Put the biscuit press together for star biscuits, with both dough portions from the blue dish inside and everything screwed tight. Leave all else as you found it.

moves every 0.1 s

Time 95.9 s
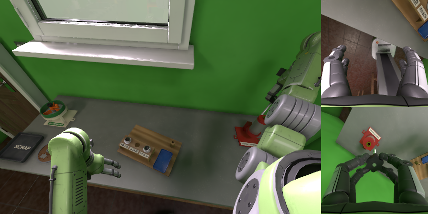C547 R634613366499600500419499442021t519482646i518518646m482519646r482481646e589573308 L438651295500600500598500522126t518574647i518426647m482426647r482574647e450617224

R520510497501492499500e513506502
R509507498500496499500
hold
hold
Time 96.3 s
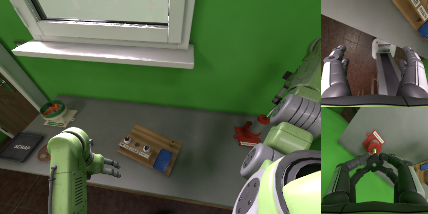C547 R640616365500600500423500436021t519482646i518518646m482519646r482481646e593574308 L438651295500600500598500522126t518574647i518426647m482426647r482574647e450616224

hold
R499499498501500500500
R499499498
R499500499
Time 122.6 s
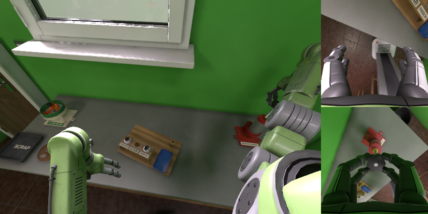C547 R640622366500600500537500407022t519484646i518523646m482522646r482485646e592580308 L438650295500600500598500522126t518574647i518426647m482426647r482574647e450616224

R499499498500558500500e501503501
R499499497500558500500e500498500
R498499497500558500500e500498500
R498499497500558500500e500500501
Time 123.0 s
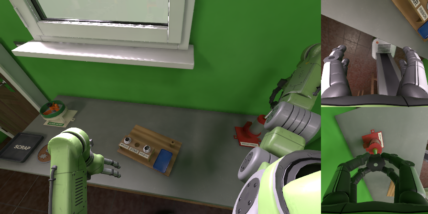C547 R640622366500600500456500410022t519484646i518523646m482521646r482485646e592581308 L438651295500600500598500522126t518574647i518426647m482426647r482574647e449616224

R497499498500558500500e500500501
R497499498500558500500e500500501
R497499498500558500500e500500501
R496499498500558501500e500499501
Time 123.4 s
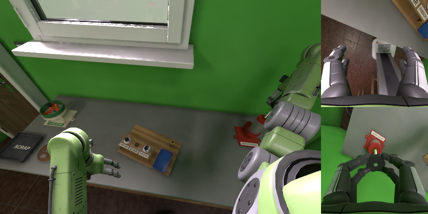C547 R640622366501600500404501471022t519484646i518522646m482521646r482485646e592581309 L438651295500600500598500522126t518574647i518426647m482426647r482574647e449616224

R496499498501558501500e500500500
R496499499501558500500e500500500
R496499499500557500500e500500501
R495499500500557501500e501499502
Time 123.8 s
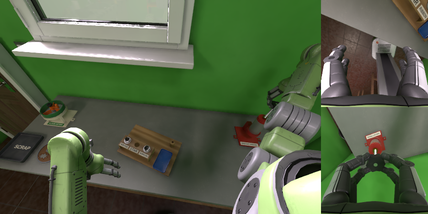C547 R640622366501600500414501551022t519484646i518522646m482521646r482485646e592582309 L438651295500600500598500522126t518574647i518426647m482426647r482574647e449616224

R496499500501558501500e501500501
R496499500501558501500e500500500
R496499501501557500500e500500501
R496499501500557500500e500500501
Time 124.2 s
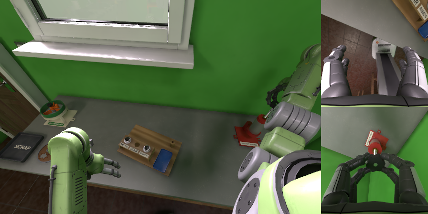C547 R640623366500600500479500598022t519484646i518522646m482521646r482484646e592582309 L438651295500600500598500522126t518574647i518426647m482426647r482574647e450616225

R496499502501557500500e500500501
R497499502501558500500e500500501
R497499502501558500500t499516493i501480492m501481492r501523489e500500501
R498499502501557500500e501500501
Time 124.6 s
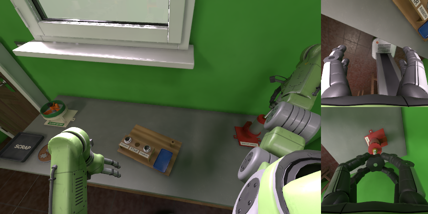C547 R640623366500600500558500582022t519484646i518522646m482521646r482484646e593582309 L438651295500600500598500522126t518574647i518426647m482426647r482574647e450616225

R498499502501558500500t499512495i501485495m501485495r501518493
R498499502501558500500t500504499i500495499m500495499r500506498
R499499502501554500500t500499500i500501500m500501500r500499500e502507502
R499499501500534500500t500499500i500501500r500499500
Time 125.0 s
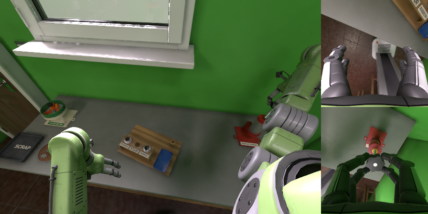C547 R640623366500600500598500518025t519482646i518523646m482522646r482482647e593584310 L439651295500600500598500522126t518574647i518426647m482426647r482574647e450616225

R499499501500513500500t500499500i500502500m500502500r500499500
Rt500499500i500502500m500502500r500499500
R498499500501495500500t500493500i500506500m500506500r500494500
R498499500500476500500t499490499i500506500m500508500r500490499
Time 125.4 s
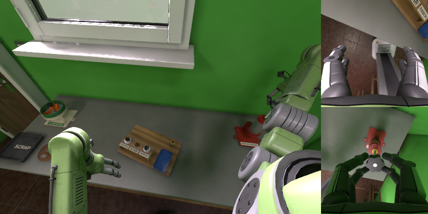C547 R640623366500600500598500518033t519477646i518527646m482526646r482478647e593584310 L438651295500600500598500522126t518574647i518426647m482426647r482574647e450616224

R499499499500456500500t499492500i500504500m500509500r500489499
R499498499500446500500t499497500i500500501r500494500
R499499498500443500500i500499500m500500501r500499500
R499498498500443500500m500496500
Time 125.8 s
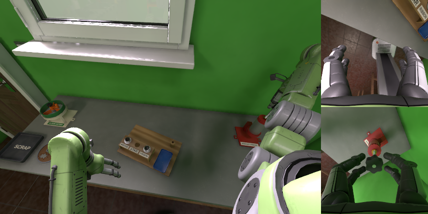C547 R640623366500600500558500581040t518472646i518529647m482532647r482471646e593581308 L438651295500600500598500522126t518574647i518426647m482426647r482574647e450616224

R499498498501444500500i500499500m500495500
R499498498501444500500e499497499
R499500498500444500500
R499499499500444499500e500499501
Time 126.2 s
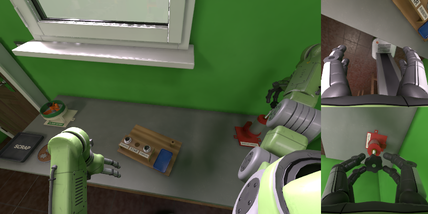C547 R640623366500600500483500599040t518472646i518528647m482528646r482471646e592578308 L438651295500600500598500522126t518574647i518426647m482426647r482574647e450616224

R499498499500444499500e500500501
R499499498500443500500e501503501
R499499498500444500500
R499499498500444500500e500500501
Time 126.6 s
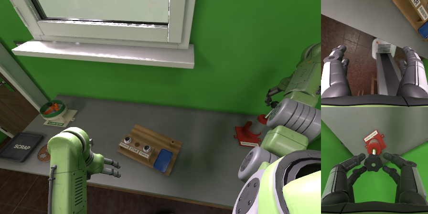C547 R640622366500600500417500556040t518472646i518528647m482528646r482471646e592578308 L438650295500600500598500522126t518574647i518426647m482426647r482574647e450616224

R499498498500444500500e500500501
R499499499500444500500e500502501
R499499499500444499500e500500501
R498499499500443499500e500500501
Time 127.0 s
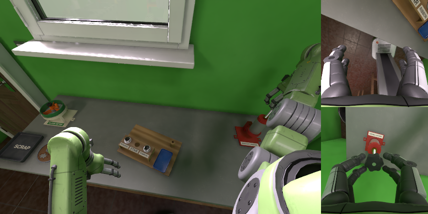C547 R640622366500600500402500479040t518472646i518528647m482528646r482471646e592578308 L438651295500600500598500522126t518574647i518426647m482426647r482574647e450616224

R498498498500443500500e500499501
R499499498500444500500e501500501
R500499498500444500500e501500501
R499499498500443500500e500500501
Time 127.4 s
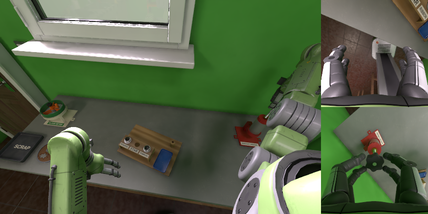C547 R640622366500600500448500415040t518472646i518528647m482528646r482471646e592578308 L438651295500600500598500522126t518574647i518426647m482426647r482574647e450616224

R499498498500443500500e500500500
R499499499500444500500e500501500
R499499499500444500500t500502500i500497500m500498500r500502500e500500500
R499499499501444500500t500504500i500495500m500496500r500504500e500500500
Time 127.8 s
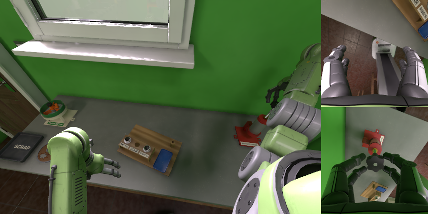C547 R640622366500600500525500403037t518473646i518527647m482527646r482472646e592578308 L438651295500600500598500522126t518574647i518426647m482426647r482574647e450616224

R499498498501447500500t500504500i500495500m500496500e500501500
R499499498500466499500t500504500i500499500m500496500r500504500
R499499498500486499500t500504500m500496500r500504500
R498499499500498500500t500504500m500496500r500504500
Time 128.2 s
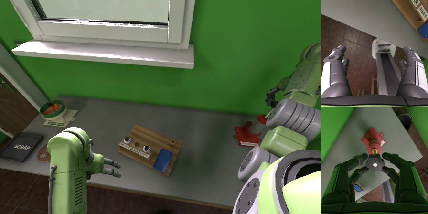C547 R640622366500600500561500421031t518478646i518525647m482523646r482477646e592578308 L438651295500600500598500522126t518574647i518426647m482426647r482574647e450616224

Rt500504500m500501500r500504500
Rt500504500m500501500r500504500
Rt500499500r500504500
Rt500502499i500495499m500495499r500503499
Rt500508497i500485496m500485496r500511496
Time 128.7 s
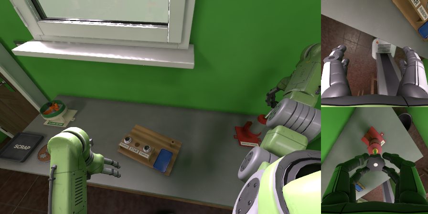C547 R640622366500600500561500421029t518481646i518526647m482524647r482480646e592578308 L438651295500600500598500522126t518574647i518426647m482426647r482574647e450616224

R498498497t500515495i500477492m500477492r500520492
Rt500512496i500482494m500483494r500516494
Rr500514495
Rt500513495i500482494m500483494r500516494
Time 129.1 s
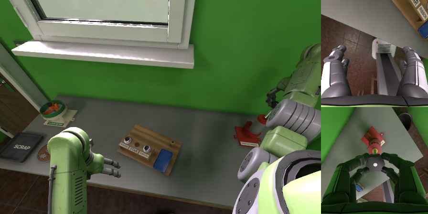C547 R639622366500600500561500421025t519482646i518523646m482521646r482483645e591578307 L438651295500600500598500522126t518574647i518426647m482426647r482574647e449616224

Rt500511496i500484495m500485495r500513495
R498498498500512500500i500483494m500484494r500514494
R498498498500533500500t499513495i500480493m500481493r500517494
R498498499500550500500t499515494i500478492m500479492r500519492
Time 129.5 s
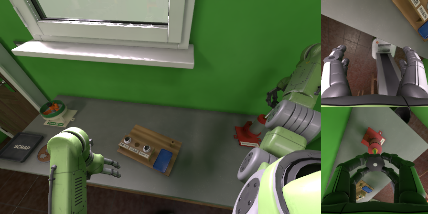C547 R639622366500600500535500406025t519482646i518523646m482520646r482483645e592579308 L438651295500600500598500522126t518574647i518426647m482426647r482574647e449616224

R498498498500557500500t499516493i500477491m500478491r500520491
R498498498500558500500r500519492e501503501
R498498498500558500500e500499500
R498498497500557500500e500499500
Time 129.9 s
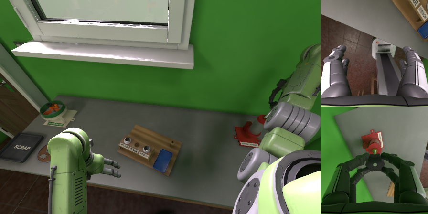C547 R639623366500600500456500410024t519482646i518522646m482520646r482483645e592582308 L438651295500600500598500522126t518574647i518426647m482426647r482574647e449616224

R497498497500557500500e501501501
R497498498500557500500e500500501
R497498498500558500500e500498501
R497498498500558500500e500498500
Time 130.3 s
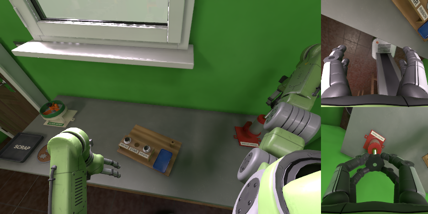C547 R639623366500600500405500470024t519482646i518522646m482519646r482483645e592582308 L438651295500600500598500522126t518574647i518426647m482426647r482574647e449616224

R497498498500557500500e501499501
R496498498501557500500e501501501
R496498498501557501500e501500500
R496498498501558501500i501479492m501480492r501520492e501498501
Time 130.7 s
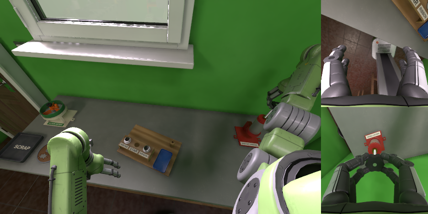C547 R640623366500600500412500548023t519482646i518522646m482519646r482483645e592582308 L438651295500600500598500522126t518574647i518426647m482426647r482574647e449616224

R496498499500558501500e501498501
R496498499500557500500e501499502
R496498499500557500500e501501501
R496498499501557500500e501500501
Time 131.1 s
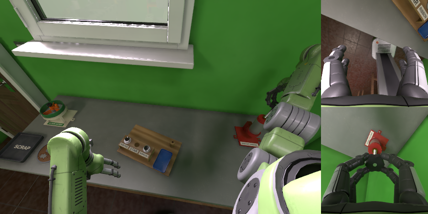C547 R640623366501600500475501597023t519482646i518522646m482519646r482483645e592582308 L438651295500600500598500522126t518574647i518426647m482426647r482574647e449616224

R496498499501557501500i501479492m501480491r501520491e501499500
R496498499501558500500i501479492m501480491r501520491e501499500
R496498500501558500500i501479492m501480491r501520491e501500501
R496498500501557500500i501479492m501480492r501520492e501501501
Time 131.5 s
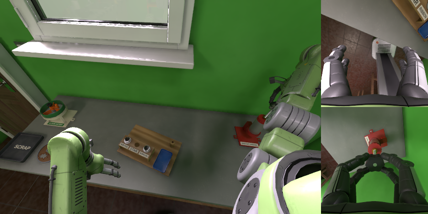C547 R639623366500600500553500585023t519482646i518522646m482520646r482483645e592582308 L438651295500600500598500522126t518574647i518426647m482426647r482574647e449616224

R497498500501557500500i501479492m501479492r501520492e501500501
R497498500501558500500t499508497i501489497m501489497r501510497
R497498500501558500500t500499500i500499500m500499500r500500501
R498498500500545500500i500501500m500501500r500499500
